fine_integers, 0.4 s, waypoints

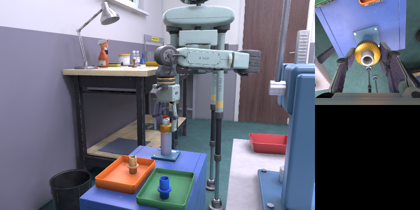R 718 -122 121, 0 0 -100, -44 -90 0, 52. Camera 1540 -42 363, -97 -13 -20, -13 99 -1
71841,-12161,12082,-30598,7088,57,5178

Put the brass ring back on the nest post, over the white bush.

71841,-12155,11975,-24298,20010,-40,4238
